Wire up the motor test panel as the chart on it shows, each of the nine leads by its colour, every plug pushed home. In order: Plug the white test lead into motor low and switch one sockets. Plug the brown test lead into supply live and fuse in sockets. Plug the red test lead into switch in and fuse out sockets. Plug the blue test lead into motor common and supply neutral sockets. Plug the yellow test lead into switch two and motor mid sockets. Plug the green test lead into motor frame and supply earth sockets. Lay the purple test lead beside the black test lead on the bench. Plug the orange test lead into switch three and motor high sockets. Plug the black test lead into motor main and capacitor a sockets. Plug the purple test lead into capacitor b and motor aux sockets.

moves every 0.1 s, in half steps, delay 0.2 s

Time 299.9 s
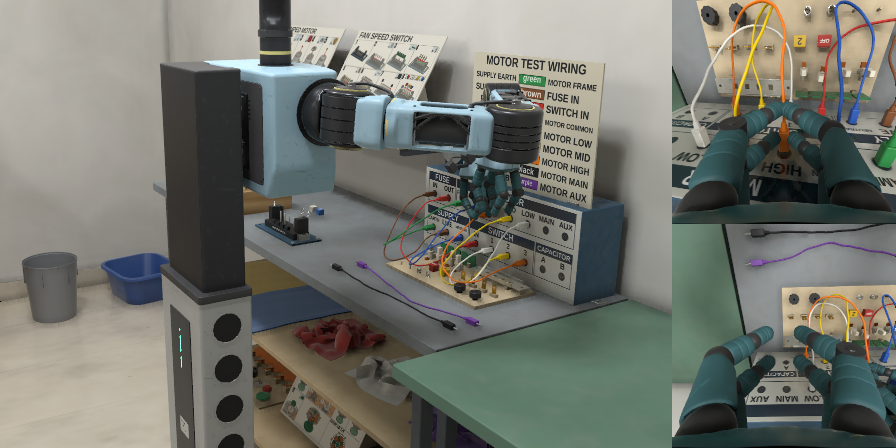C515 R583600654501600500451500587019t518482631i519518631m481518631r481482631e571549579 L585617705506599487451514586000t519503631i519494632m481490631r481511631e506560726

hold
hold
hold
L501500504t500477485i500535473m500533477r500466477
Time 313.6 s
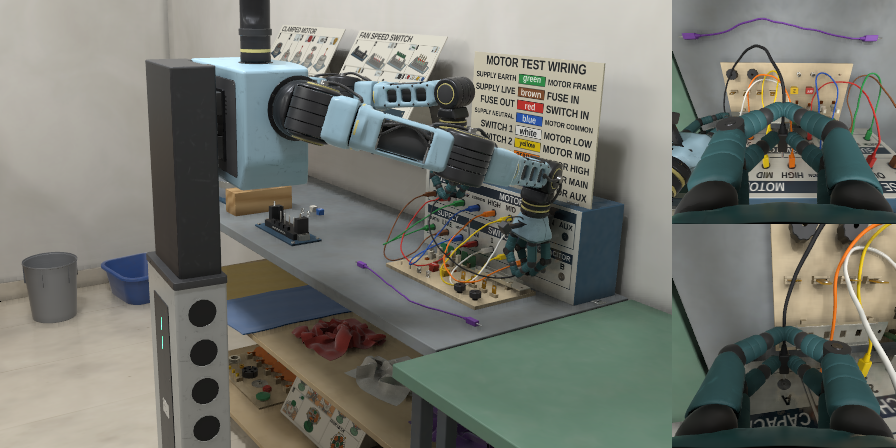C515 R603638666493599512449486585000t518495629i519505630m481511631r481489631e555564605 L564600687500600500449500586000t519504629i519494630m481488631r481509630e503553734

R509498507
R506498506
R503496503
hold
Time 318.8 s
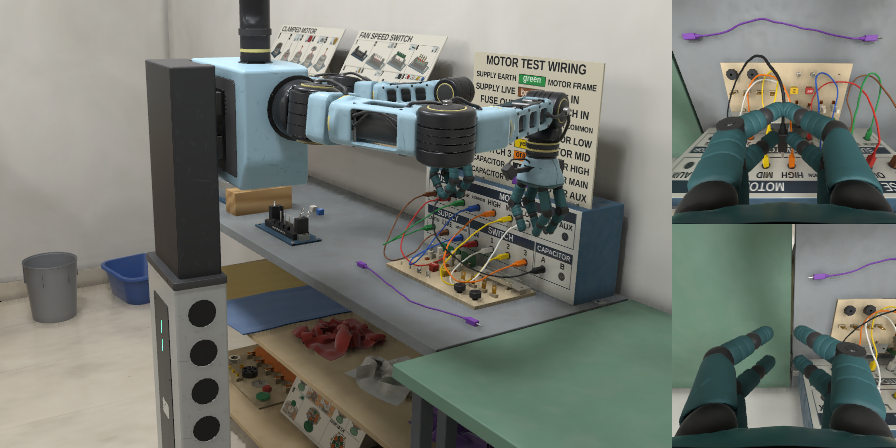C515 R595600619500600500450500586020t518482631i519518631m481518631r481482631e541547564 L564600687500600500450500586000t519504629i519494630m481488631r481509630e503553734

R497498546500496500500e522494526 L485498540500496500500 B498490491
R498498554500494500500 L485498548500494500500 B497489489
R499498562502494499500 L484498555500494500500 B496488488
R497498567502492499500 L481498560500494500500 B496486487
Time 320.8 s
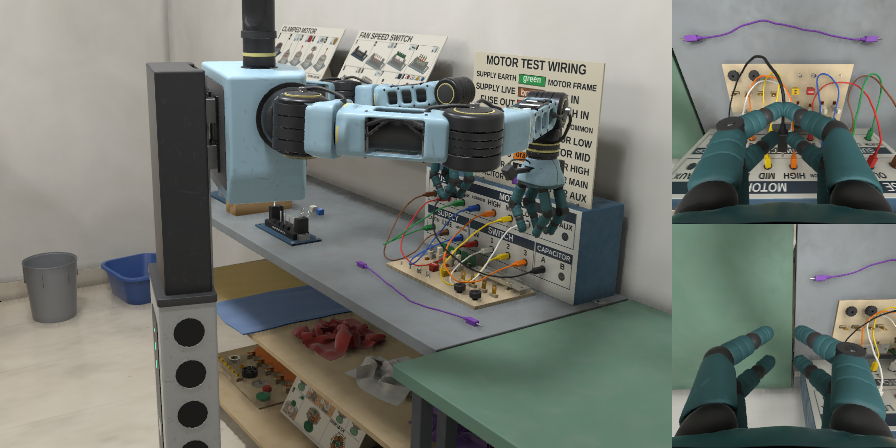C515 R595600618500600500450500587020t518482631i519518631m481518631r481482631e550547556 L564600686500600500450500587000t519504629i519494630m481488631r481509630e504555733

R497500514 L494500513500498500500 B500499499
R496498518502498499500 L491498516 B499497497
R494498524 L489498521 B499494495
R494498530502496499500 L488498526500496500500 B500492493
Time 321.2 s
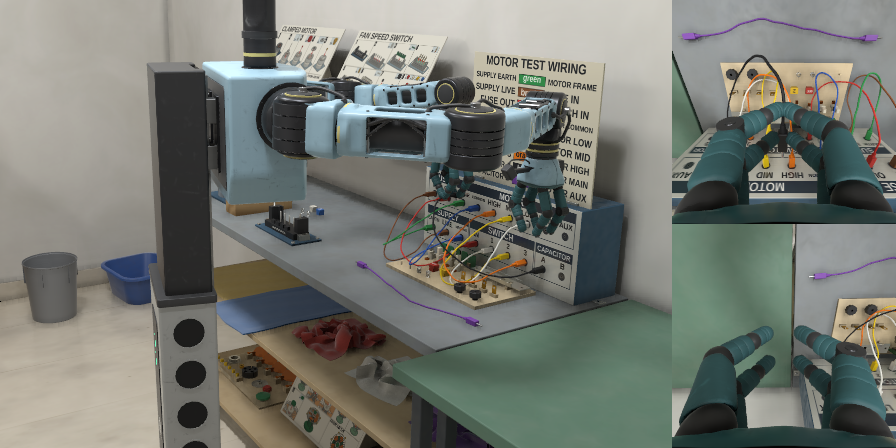C515 R595600619500600499450501587020t518482631i519518631m481518631r481482631e550547557 L564600687500600500450500586000t519504629i519494630m481488631r481509630e504555734

R495498538500496500500 L486498533 B500491492
R496500548500494500500 L484500544500494500500 B499489490
R493498558500494500500 L480500552500494500500 B499487488
R491498563500494500500 L476498558500494500500 B499486487
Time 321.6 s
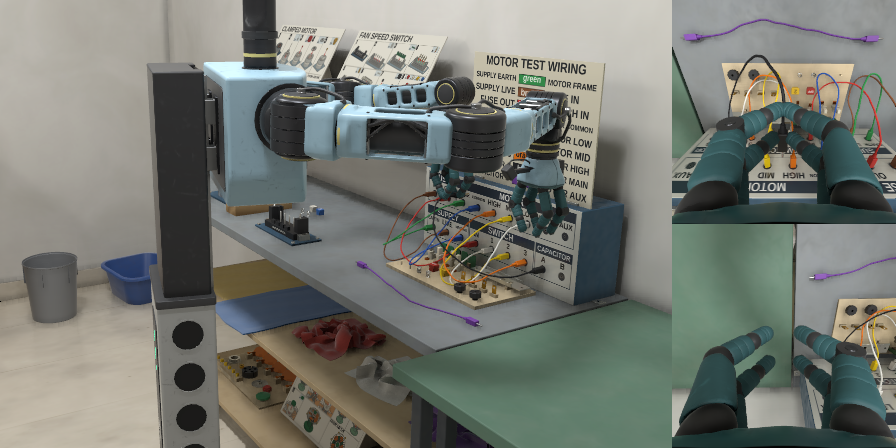C515 R595600618500600500450500587020t518482631i519518631m481518631r481482631e550547555 L564600686500600500450500586000t519504629i519494630m481488631r481509630e504556733

R490498567500494500500 L475498560500494500500 B499485486
R492500573500492500500 L474498565501492502500 B498484485
R490498578501492497500 L471500568501492502500e458494536 B498484485
R490498578501492497500 L472498570501492502500e456490537 B499484485
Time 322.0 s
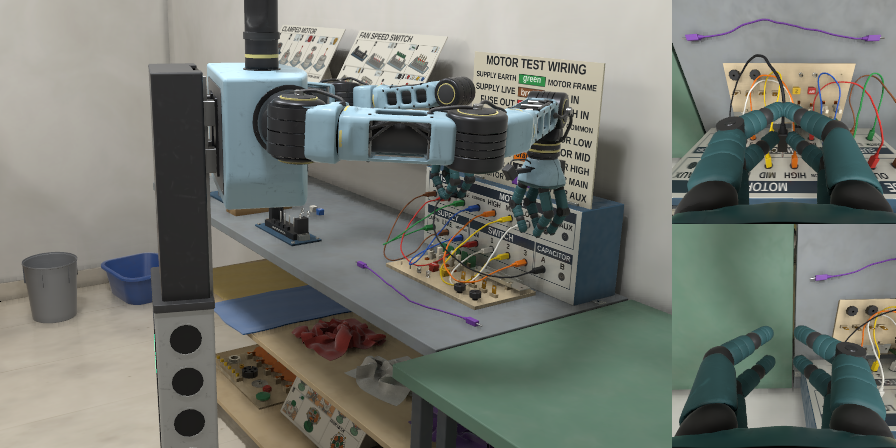C515 R595600617500600499451500587020t518482631i519518631m481518631r481482631e551547555 L564600686500600500450500587000t519504629i519494630m481488631r481509630e503556731

R488498579501492497500 L473498572500492500500 B499483485
R490500578500492500500e499494573 L473498572500492500500 B499483485
R491500576502492499500 L473500567500492500500 B498484485
R492498571502494499500 L474498563 B499485485
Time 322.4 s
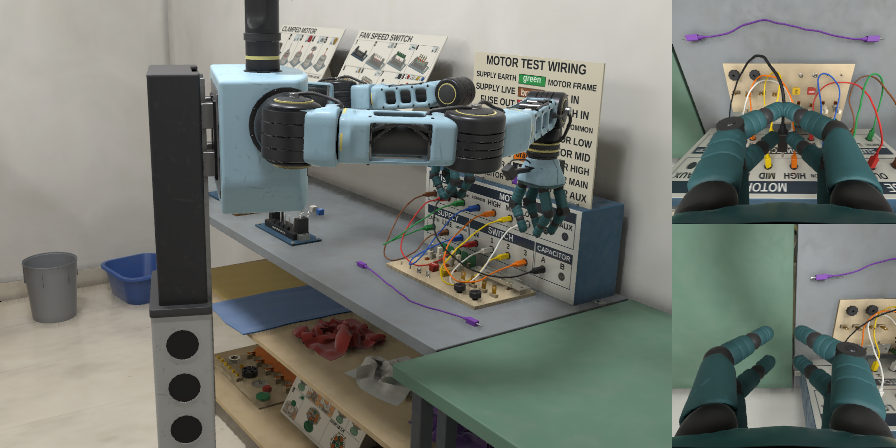C515 R595600618500600499450501587020t518482631i519518631m481518631r481482631e550548555 L564600686500600500450500587000t519504629i519494630m481488631r481509630e501555729

R490498567501494497500 L475500560502494499500 B499486487
R492498560499494498500 L479498554502494499500 B499487488
R494500553499494498500 L482498549501494502500 B499488490
R494498547 L483498542501494502500 B499490491
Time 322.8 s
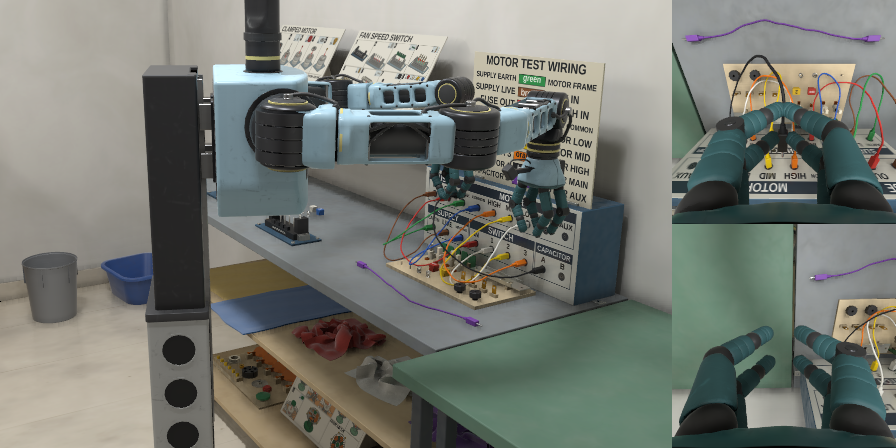C515 R595600618500600500450500587020t518482631i519518631m481518631r481482631e548547557 L564600686500600500450500587000t519504629i519494630m481488631r481509630e499554726

R493498539502496499500 L484498533 B499492493
R494498530 L488500526 B500494494
R494498519 L490498519
R497500510 B500499498
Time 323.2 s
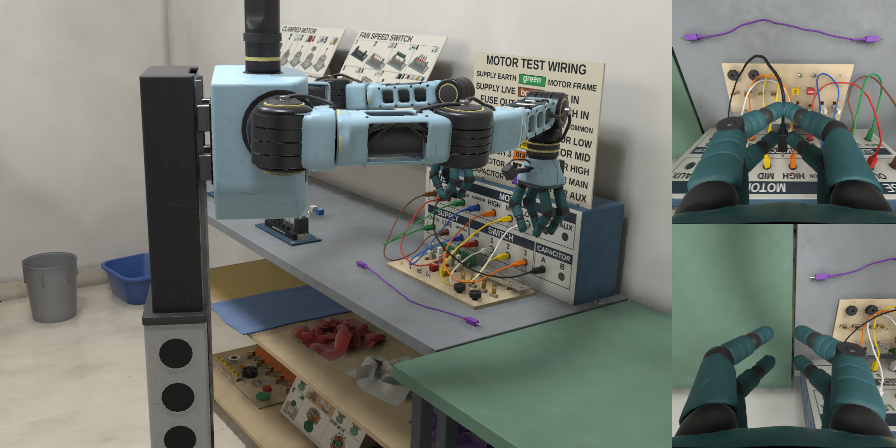C515 R595600618500600500450500587020t518482631i519518631m481518631r481482631e546547559 L564600687500600500450500586000t519504629i519494630m481488631r481509630e497553723

hold
hold
hold
hold
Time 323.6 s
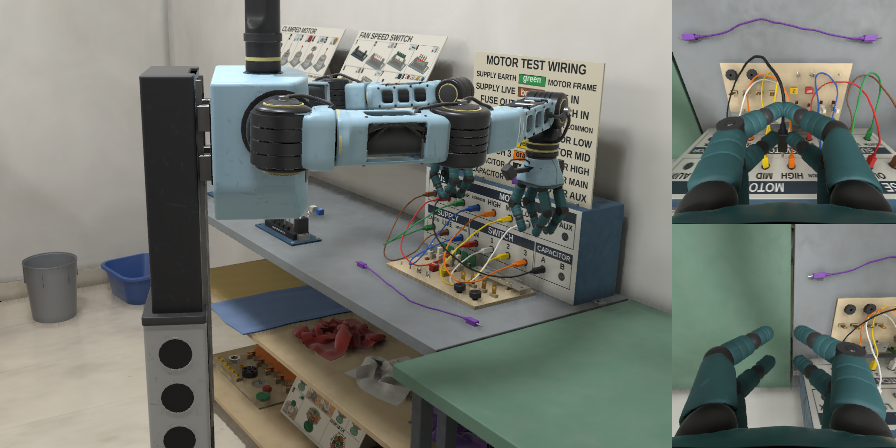C515 R595600619500600500450500587020t518482631i519518631m481518631r481482631e545547560 L564600688500600500450500587000t519504629i519494630m481488631r481509630e497553723

hold
hold
hold
R498500494 L517504483497500499500
R502500493500498500500 L540508464495500498500
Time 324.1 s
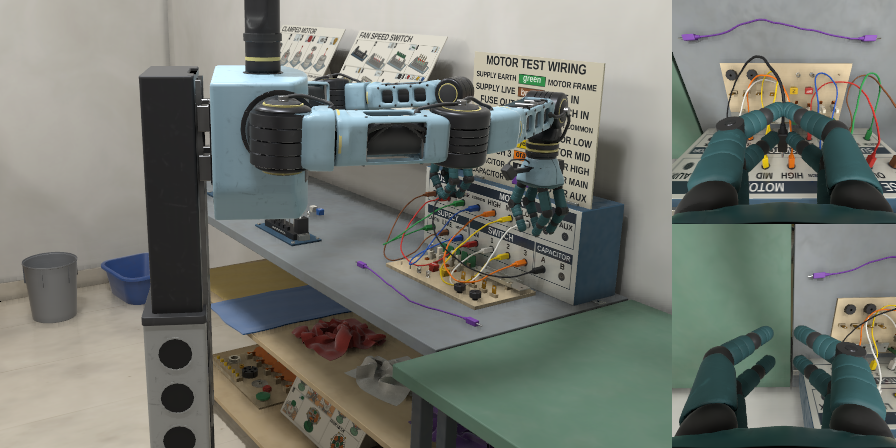C515 R595600619500600500450500587020t518482631i519518631m481518631r481482631e545547560 L564600687500600500450500587000t519504629i519494630m481488631r481509630e497553723

R501502491 L574516439492500495500
R502502493 L597522420491498493500
L612528409488498490500
L615530407488498490500
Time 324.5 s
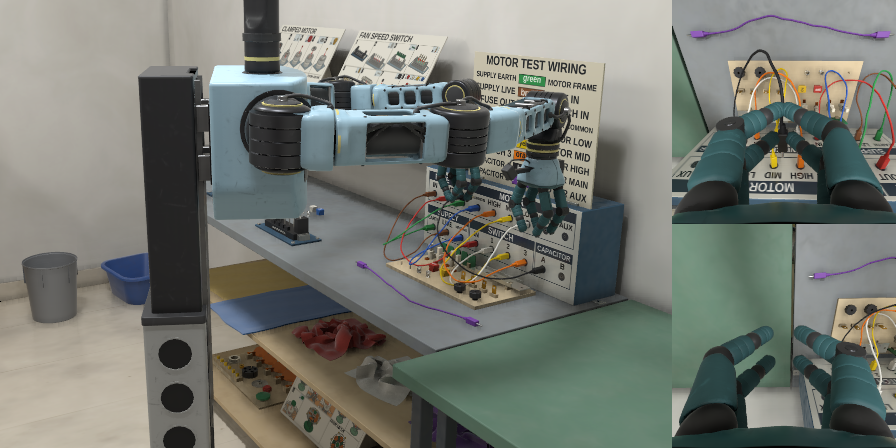C515 R595600619500600500450500586020t518482631i519518631m481518631r481482631e545547560 L569602683500600498450502587000t519504629i519494630m481488631r481509630e502554720

R497498497 L607534421490498489500
L595538440492498490500
L575542466
L557542488
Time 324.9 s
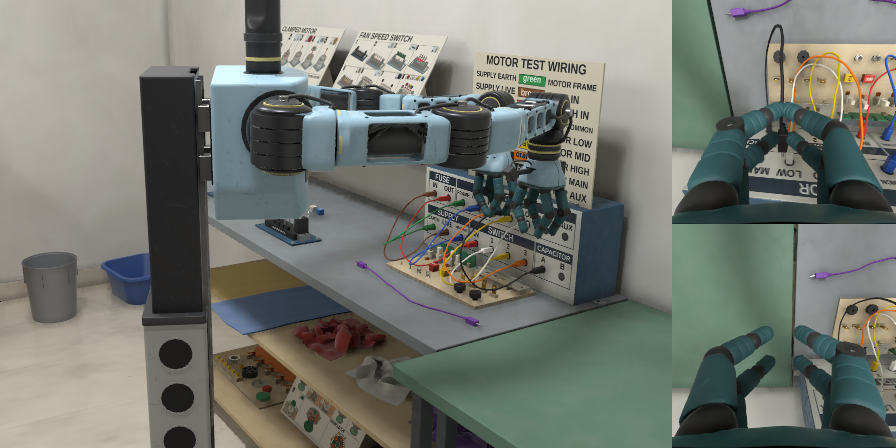C515 R596600618500600500450500586020t518482631i519518631m481518631r481482631e545547560 L588607669504600491449510586000t519504629i519494630m481488631r481509630e517558707

L539536501499500496500
L525526506
L514514503
hold
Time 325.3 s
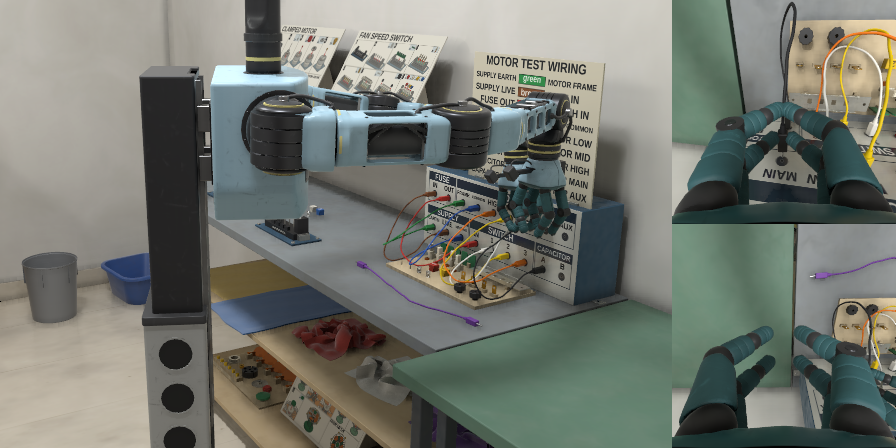C515 R596600618500600500450500586020t518482631i519518631m481518631r481482631e545547560 L599614665506599489449513585000t519504629i519494630m481488631r481509630e523560697

hold
hold
hold
hold
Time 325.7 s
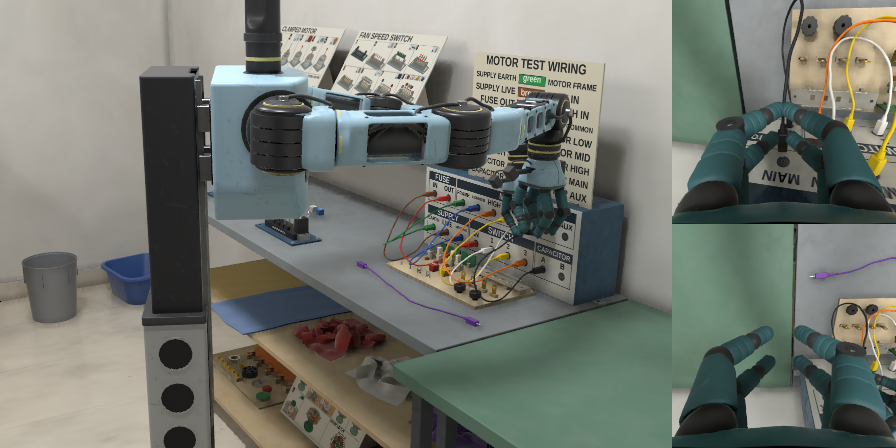C515 R596600618500600500450500586020t518482631i519518631m481518631r481482631e545547560 L601616666507599488449514585000t519504629i519494630m481488631r481509630e524560695

L499498496
R496498495 L498498494
hold
hold
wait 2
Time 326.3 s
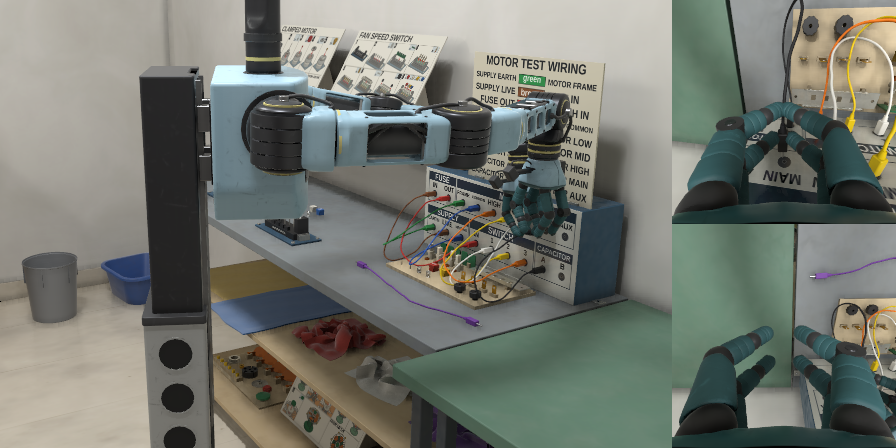C515 R596600618500600500450500586020t518482631i519518631m481518631r481482631e545547560 L602616666507599488449514585000t519504629i519494630m481488631r481509630e524560695

L498500501
L501502504
L505502507
L507500508
L509498507499498498500
L511496507
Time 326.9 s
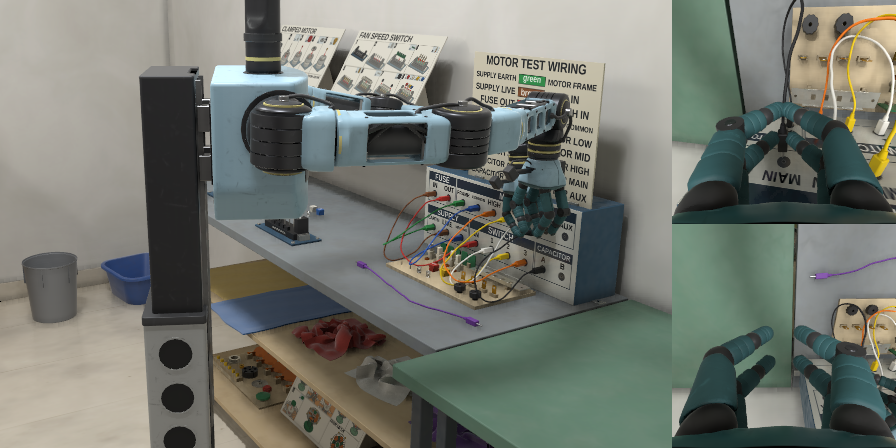C515 R596600618500600500450500586020t518482631i519518631m481518631r481482631e545547559 L602616666507599488449514585000t519504629i519494630m481488631r481509630e524560695

L510498505
L508498504
hold
hold
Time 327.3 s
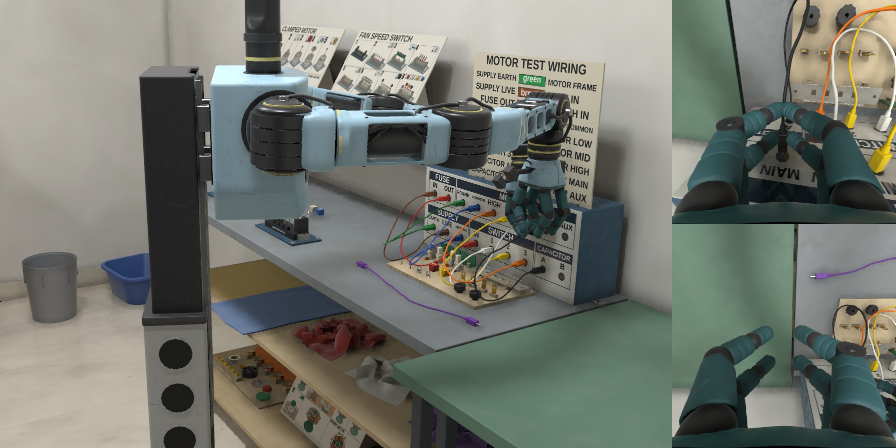C515 R596600618500600500450500586020t518482631i519518631m481518631r481482631e545547559 L604616668508599488448514585000t519504629i519494630m481488631r481509630e525560693

R499500496
hold
L500498500
hold
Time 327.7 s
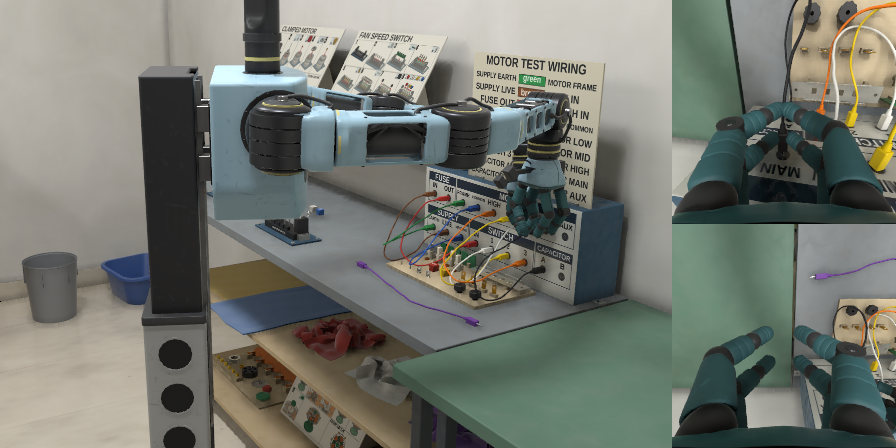C515 R595600618500600500450500586020t518482631i519518631m481518631r481482631e545547560 L605616668508599488449514585000t519504629i519494630m481488631r481509630e526560692

L503498501
L508502504
L513502508
L519502510
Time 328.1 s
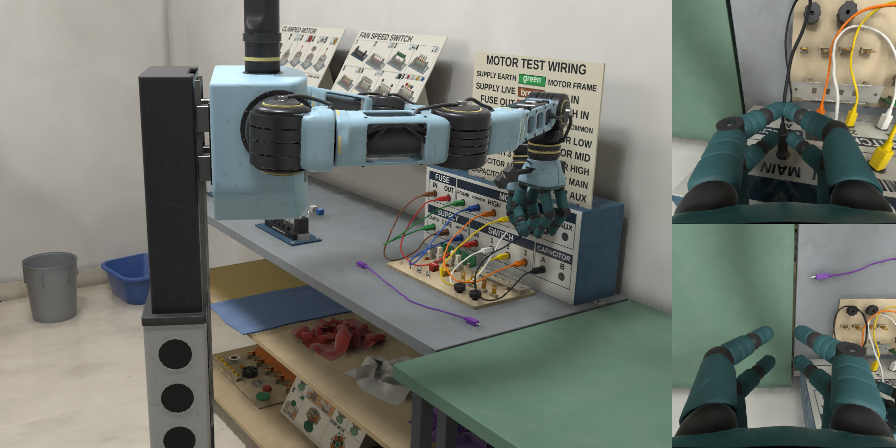C515 R596600618500600500450500586020t518482631i519518631m481518631r481482631e545547559 L605616668508599488448514585000t519504629i519494630m481488631r481509630e526560692

L517500511
L514500510
hold
hold
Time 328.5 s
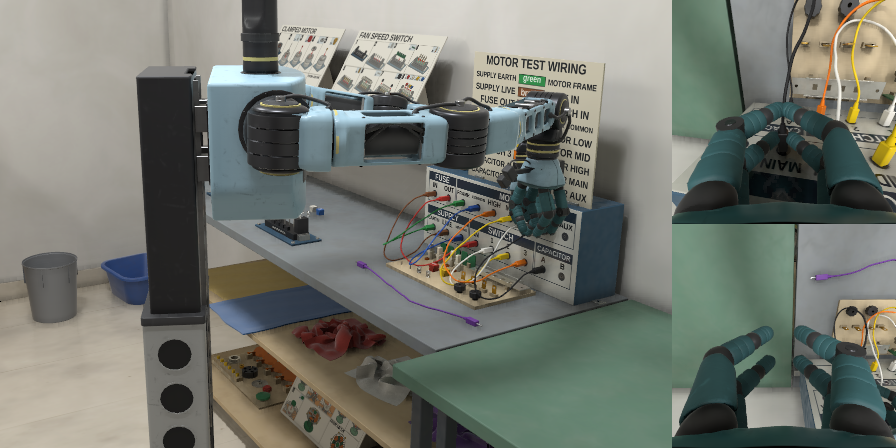C515 R595600617501600500450500586020t518482631i519518631m481518631r481482631e545547560 L607616669507599488448514585000t519504629i519494630m481488631r481510630e527559689

hold
L503500501t500478486i500534474m500538474r500464474
L497498499t500486491i500525483m500529483r500472483
Lt500501499i500505496m500510495r500491495
R497500497500502500500 L497496499t500512502i500490501m500495500r500506500
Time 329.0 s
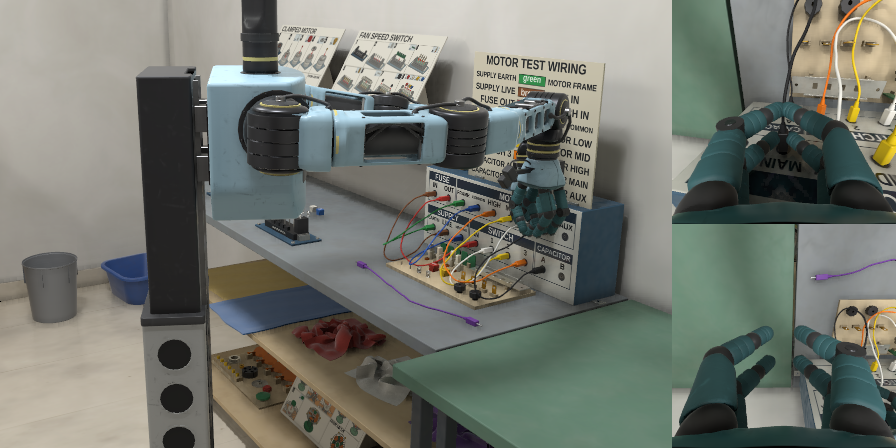C515 R595600618500600500450500586020t518482631i519518631m481518631r481482631e545547560 L607616669507599488448514584000t519504629i519494630m481489631r481510631e528559688

R484506480500516500500 L490488497t500514501i500487501m500493500r500508500
R468512458500532500500 L480478490t500511502m500493501r500508501
R447524430500556500500 L460464483500498500500t500505501e481490541
R430530406501574502500 L440454475501492502500t500501500m500499500r500501500
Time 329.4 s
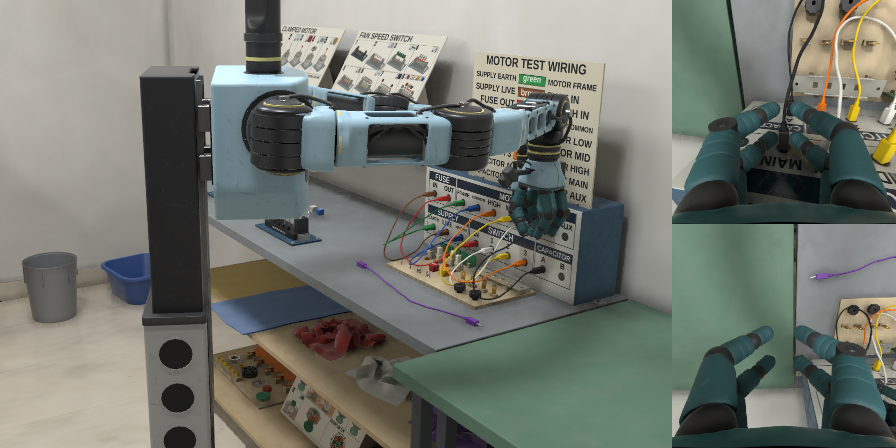C515 R595601617500600500453500588020t518482631i519518631m481518631r481482631e546547558 L607616669508599488448514584014t519516631i519486631m481484631r481516631e527559690

R418536391501588502500 L414454467499476504500
R414540386501596502500 L391462458501460508500
R415542384501598502500e466526364 L367478450500440511500
R415542384501598502500e459516374 L352490443501426515500
